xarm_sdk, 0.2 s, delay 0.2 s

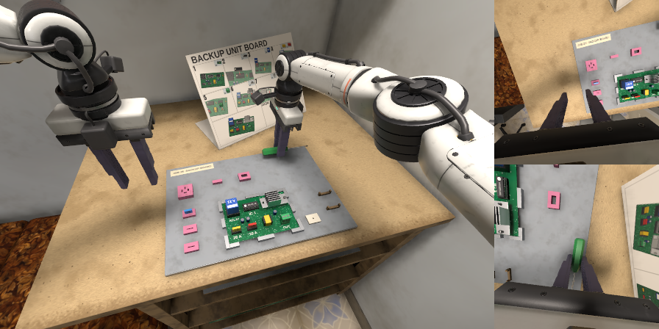R 646 -142 39, 0 0 -100, 99 15 0, 23. L 443 196 161, 1 2 -100, 12 -99 -2, 46. Base. Head -4 46. Camera 151 -5 493, 69 -5 -72, -7 -100 0
right.set_servo_cartesian([646.3, -141.9, 39.3, 179.8, -0.1, 98.5])
right.set_gripper_position(150)
left.set_servo_cartesian([442.7, 195.7, 161.0, -179.1, -0.9, 6.6])
left.set_gripper_position(305)
base.move(0.0, 0.0, 0.0)
head.move(-3.9, 46.1)

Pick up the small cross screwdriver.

right.set_servo_cartesian([623.4, -122.4, 101.4, 179.7, -8.1, 96.8])
right.set_gripper_position(2)
left.set_servo_cartesian([458.7, 171.2, 169.3, -171.4, -4.9, -26.2])
left.set_gripper_position(279)
base.move(0.1, 0.0, 0.0)
